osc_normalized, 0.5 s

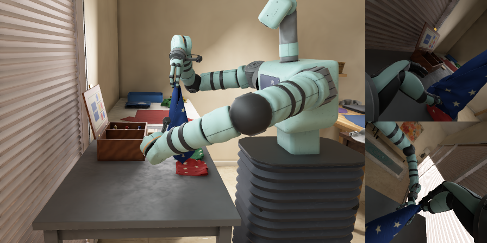R 454 -7 362, 8 29 -95, 25 92 30, 0, tips 12 38 104, 18 42 105, 3 37 105. L 502 65 180, -56 -80 -20, -83 54 15, 62, tips 13 -2 104, 18 -76 105, 3 -76 105. Base. Camera 520 1014 478, -9 -97 -24, -100 8 3

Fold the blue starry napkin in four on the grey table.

[0.000, 0.000, 0.000, 0.000, 0.000, 0.000, 1.00, 0.000, 0.000, 0.000, 0.000, 0.000, 0.000, 0.000, 0.000, 0.000, 0.000, 0.000, 0.000, 0.000, 0.000, 0.000, -0.53, 0.000, 0.000, 0.000, 0.000, 0.000, 0.000, 0.000, 0.000, 0.000, 0.000, 0.000, 0.000]
